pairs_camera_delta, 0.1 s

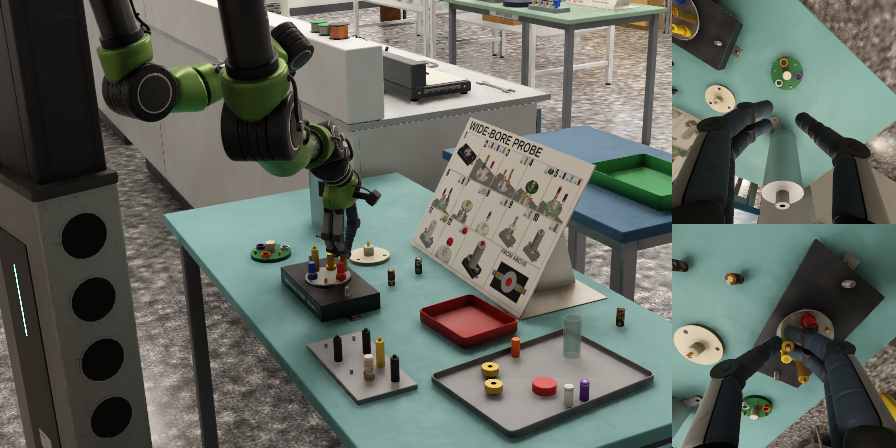R 15 47 1790, 5 94 34, -50 32 -81, 1, tips 0 -9 145, 12 8 146, -12 10 147. L -136 -150 1945, 5 94 34, -80 -17 58, 25, tips 0 22 146, 12 -20 147, -12 -20 147. Base. Camera 1511, -5 -94 -34

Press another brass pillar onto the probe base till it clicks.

R: position x=+0 y=+4 z=+2 rotation rx=+0.1 ry=+0.0 rz=+0.0 grip=-1 thumb thumb_x=+0 thumb_y=+10 thumb_z=-4 index index_x=+0 index_y=-8 index_z=-4 middle middle_x=+0 middle_y=-9 middle_z=-4 | L: position x=+0 y=+0 z=+0 thumb thumb_x=+0 thumb_y=+0 thumb_z=+0 index index_x=+0 index_y=+0 index_z=+0 middle middle_x=+0 middle_y=+0 middle_z=+0 | base forward=+0 left=+0 turn_left=+0.0
